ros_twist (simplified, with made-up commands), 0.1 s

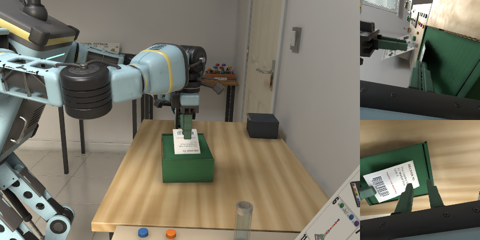R 582 -191 141, 0 0 -100, 4 -100 0, 28. L 582 -72 115, 6 -96 -26, -1 26 -97, 0. Base. Camera 527 -1039 437, 4 96 -29, 100 -3 2

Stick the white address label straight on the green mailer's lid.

right_twist: {linear: {x: 0.010, y: 0.064, z: -0.045}, angular: {x: 0.00, y: 0.00, z: 0.00}}
right_gripper: {position: 0.028}
left_twist: {linear: {x: -0.004, y: 0.010, z: -0.024}, angular: {x: 0.00, y: 0.00, z: 0.00}}
left_gripper: {position: 0.000}
cmd_vel: {linear: {x: 0.000, y: 0.000}, angular: {z: 0.00}}
